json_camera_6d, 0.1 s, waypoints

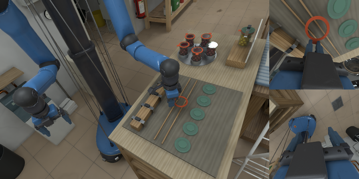R -354 175 735, 19 66 73, -84 49 -23, 94. L 179 65 780, 19 67 72, 10 72 -69, 15. Base. Camera 719, -19 -66 -73
{"right": {"position": [-0.354, 0.175, 0.735], "rotation": [0.508, 0.568, -0.648, -0.841, 0.490, -0.230], "gripper": 0.094}, "left": {"position": [0.179, 0.065, 0.780], "rotation": [0.978, -0.198, -0.068, 0.098, 0.718, -0.689], "gripper": 0.015}, "base": [0.000, 0.000, 0.000]}

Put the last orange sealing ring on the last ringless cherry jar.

{"right": {"position": [-0.354, 0.174, 0.734], "rotation": [0.508, 0.568, -0.648, -0.841, 0.490, -0.230], "gripper": 0.094}, "left": {"position": [0.197, 0.038, 0.792], "rotation": [0.950, -0.310, 0.039, 0.252, 0.686, -0.682], "gripper": 0.000}, "base": [0.000, 0.000, 0.000]}
